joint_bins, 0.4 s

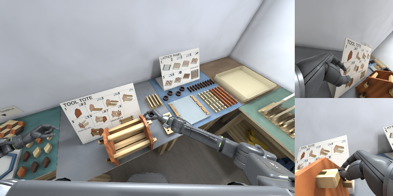R joints 28 37 -70 93 4 6 95, 450 23 155, -7 88 -47, 93 22 28, 0, tips 12 33 105, 14 48 106, 6 37 54, -8 34 49, -17 32 45. L joints -24 83 -29 66 16 69 125, 331 484 200, 7 -94 -32, -99 -11 9, 8, tips 12 -25 105, 13 -53 105, 5 -36 62, -8 -33 56, -18 -33 50. Torso joints 923. Base. Camera 128 4 737, 63 1 -78, 2 -100 0

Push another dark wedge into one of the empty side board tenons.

126 128 129 128 127 128 127 0 128 128 128 128 128 128 128 128 128 128 128 128 128 128 128 127 128 128 128 129 128 128 23 128 128 128 128 128 128 128 128 128 128 128 128 128 128 128 128 128 128 128
